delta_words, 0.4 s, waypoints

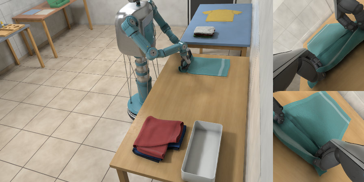R 271 1145 1885, -46 87 19, 80 50 -33, 0, tips 17 40 123, 22 55 125, 5 54 124. L 339 1153 2060, 9 100 -4, -92 10 38, 22, tips 15 -27 125, 21 -64 126, 4 -64 126. Base. Camera 1971, -8 58 81, 99 13 0

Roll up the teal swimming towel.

R right 0 open 1t502529486i497481491m500492496 L right 3 down 4 near 1 tipnear 2 tipright 3 close 17t499492499i500512499m500509499 B500500500
